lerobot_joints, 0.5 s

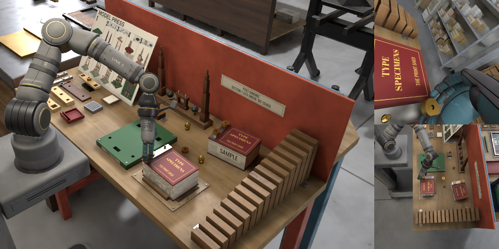R joints -36 48 -77 115 12 60 93, 313 -239 980, 0 0 -100, -75 -66 0, 30, tips 13 18 104, 18 60 105, 3 60 104. Torso joints 593. Base. Camera -235 -948 1765, 56 57 -60, 72 -69 3
{"j1.pos": -36.3, "j2.pos": 48.4, "j3.pos": -77.5, "j4.pos": 115.1, "j5.pos": 12.2, "j6.pos": 60.3, "j7.pos": 93.2, "grip.pos": 37, "thumb_x.pos": 12.6, "thumb_y.pos": 18.0, "thumb_z.pos": 104.3, "index_x.pos": 18.1, "index_y.pos": 60.4, "index_z.pos": 104.9, "middle_x.pos": 3.3, "middle_y.pos": 60.2, "middle_z.pos": 104.5, "t1.pos": 592.8, "forward.pos": 0.0, "left.pos": 0.0, "turn_left.pos": 0.0}

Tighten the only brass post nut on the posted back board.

{"j1.pos": -37.2, "j2.pos": 47.9, "j3.pos": -77.8, "j4.pos": 115.9, "j5.pos": 11.7, "j6.pos": 58.8, "j7.pos": 92.2, "grip.pos": 29, "thumb_x.pos": 12.6, "thumb_y.pos": 22.9, "thumb_z.pos": 104.3, "index_x.pos": 18.1, "index_y.pos": 56.5, "index_z.pos": 104.9, "middle_x.pos": 3.3, "middle_y.pos": 57.1, "middle_z.pos": 104.5, "t1.pos": 592.8, "forward.pos": 0.0, "left.pos": 0.0, "turn_left.pos": 0.0}
